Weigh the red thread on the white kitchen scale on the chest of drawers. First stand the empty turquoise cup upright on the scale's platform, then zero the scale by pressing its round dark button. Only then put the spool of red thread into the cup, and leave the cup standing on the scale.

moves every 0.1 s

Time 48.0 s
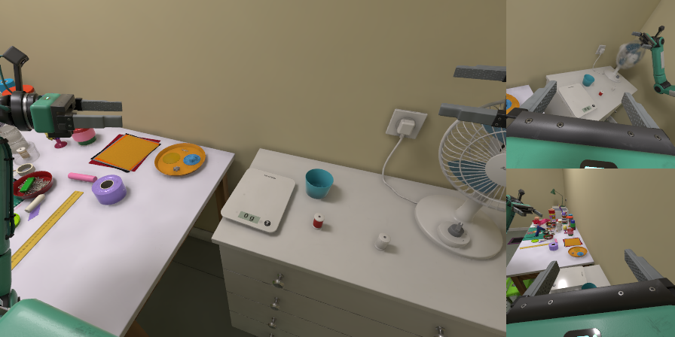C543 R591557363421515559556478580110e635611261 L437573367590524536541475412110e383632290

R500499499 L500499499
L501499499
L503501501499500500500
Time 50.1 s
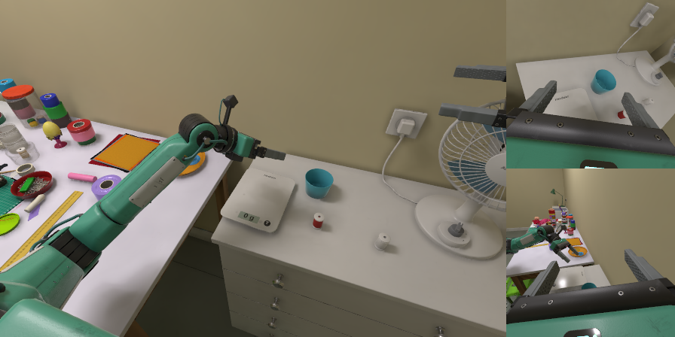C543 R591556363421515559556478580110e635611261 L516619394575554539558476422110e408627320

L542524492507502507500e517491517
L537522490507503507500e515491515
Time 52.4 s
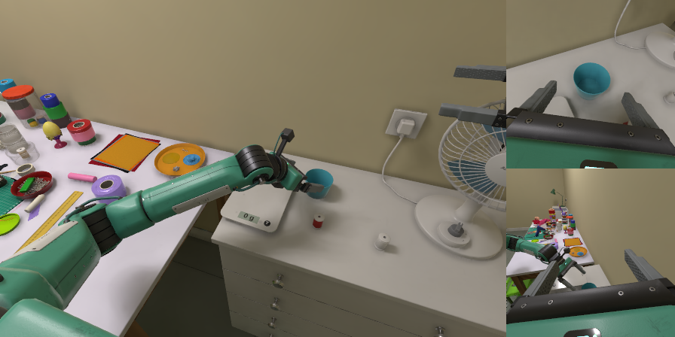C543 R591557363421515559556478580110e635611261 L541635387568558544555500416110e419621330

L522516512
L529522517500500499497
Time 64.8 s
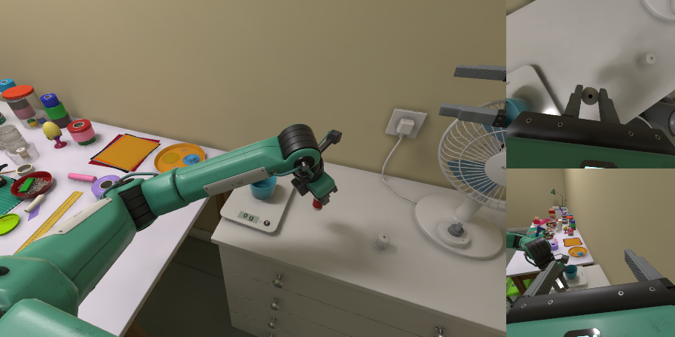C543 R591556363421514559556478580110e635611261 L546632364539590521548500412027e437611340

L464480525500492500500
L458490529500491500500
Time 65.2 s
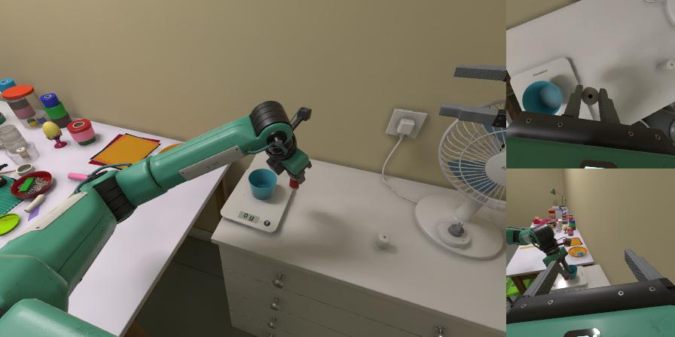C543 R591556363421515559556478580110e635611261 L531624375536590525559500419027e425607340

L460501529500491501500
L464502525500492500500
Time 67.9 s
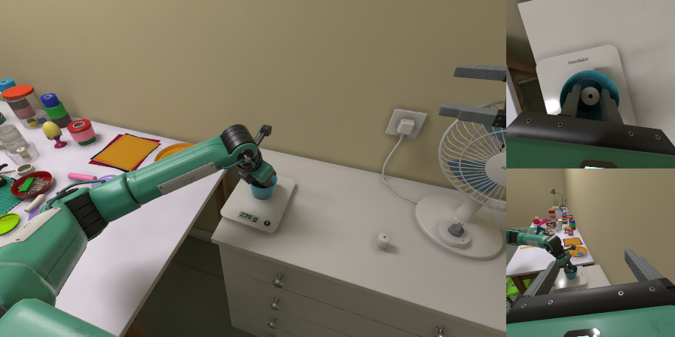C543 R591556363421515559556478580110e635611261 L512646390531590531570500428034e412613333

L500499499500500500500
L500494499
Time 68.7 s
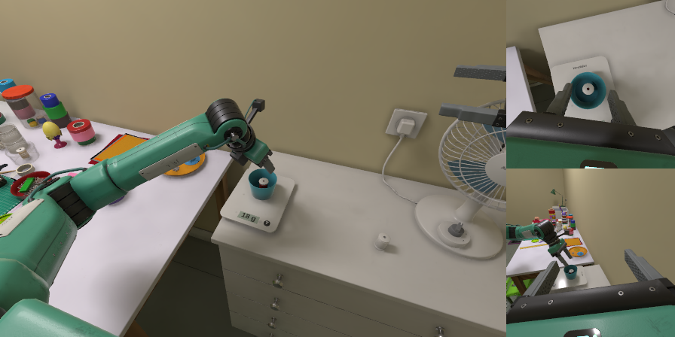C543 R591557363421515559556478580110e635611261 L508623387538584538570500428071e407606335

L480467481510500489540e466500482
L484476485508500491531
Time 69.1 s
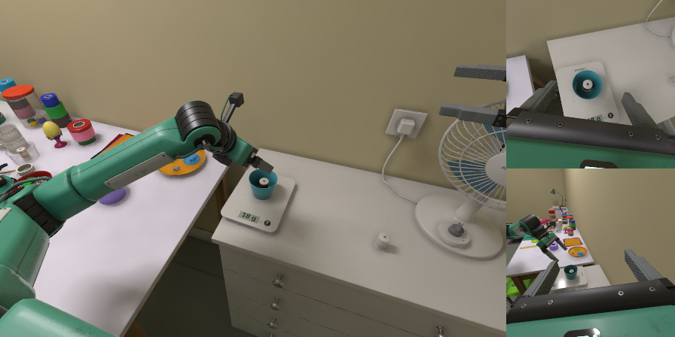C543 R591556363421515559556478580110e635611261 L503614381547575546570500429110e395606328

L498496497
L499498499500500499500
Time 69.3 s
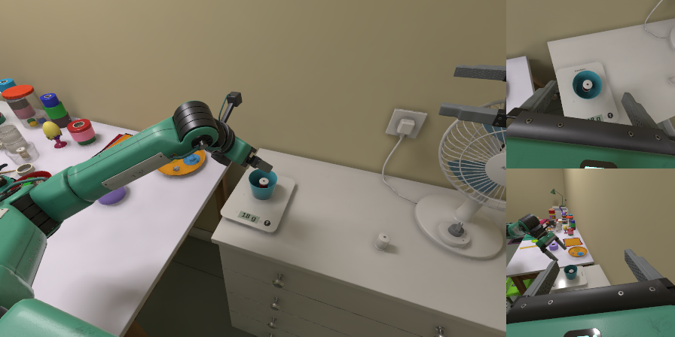C543 R591556363421515559556478580110e635611261 L502613381548575546570500429110e394605328

hold
hold
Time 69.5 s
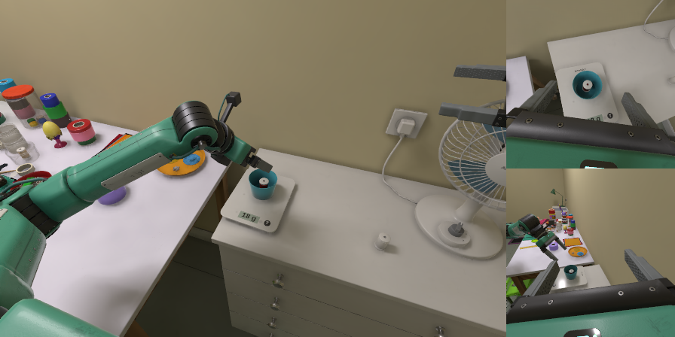C543 R591556363421515559556478580110e635611261 L502613381548574546570499429110e394605327

hold
hold
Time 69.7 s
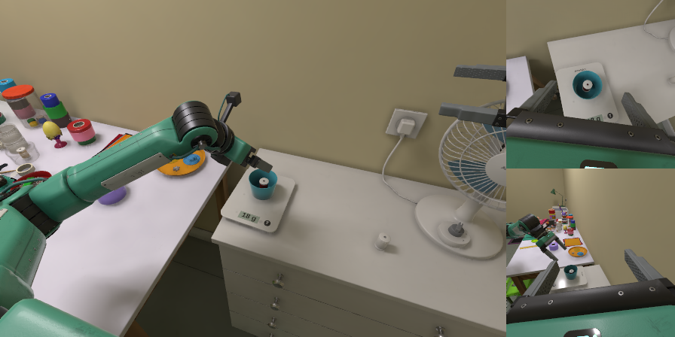C543 R591556363421515559556478580110e635611261 L502613381548574546570499429110e394605327

hold
hold
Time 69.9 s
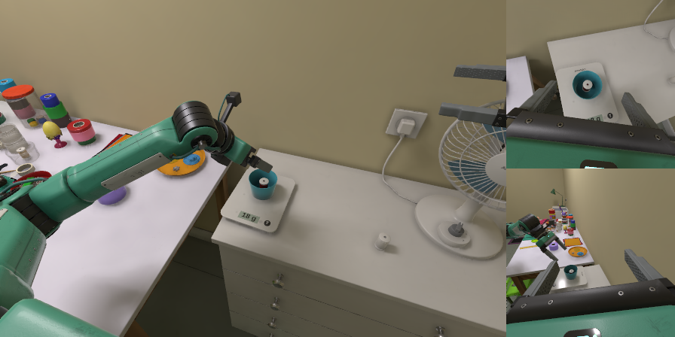C543 R591556363421515559556478580110e635611261 L502613381548574546570499429110e394605327

hold
hold
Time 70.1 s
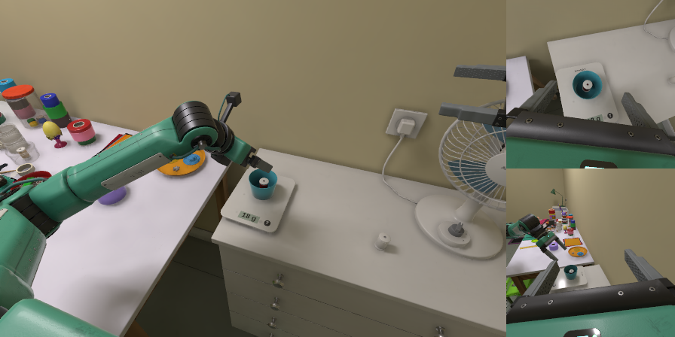C543 R591556363421515559556478580110e635611261 L502613381548574546570499429110e394605327

done
